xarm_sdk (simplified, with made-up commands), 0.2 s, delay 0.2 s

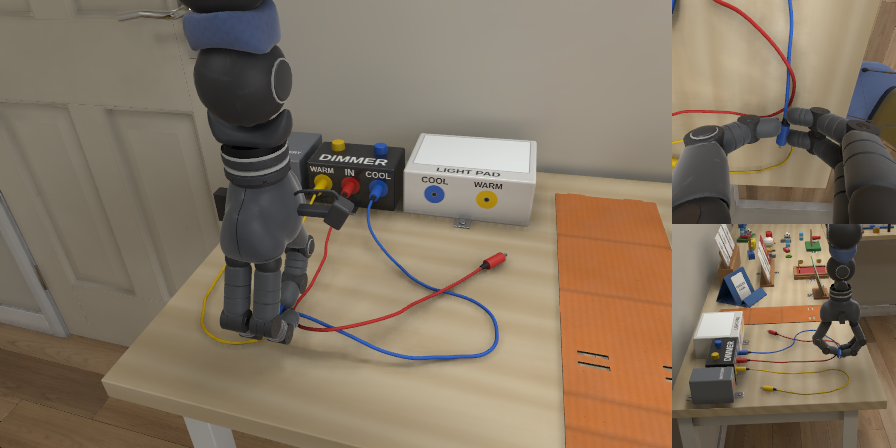R 583 -8 801, 0 0 -100, -98 -22 0, 5, tips 0 -15 157, 15 12 159, -15 13 160. Camera 269 -295 1191, 70 46 -55, 51 -86 -7
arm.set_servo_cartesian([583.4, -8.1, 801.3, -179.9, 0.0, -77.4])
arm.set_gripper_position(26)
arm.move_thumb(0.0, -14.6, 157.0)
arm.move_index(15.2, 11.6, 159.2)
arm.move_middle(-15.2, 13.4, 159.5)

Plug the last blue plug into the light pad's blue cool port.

arm.set_servo_cartesian([657.5, -30.6, 826.4, -180.6, -1.2, -105.0])
arm.set_gripper_position(0)
arm.move_thumb(0.0, -1.5, 148.7)
arm.move_index(15.2, 0.3, 152.5)
arm.move_middle(-15.2, 1.2, 152.8)
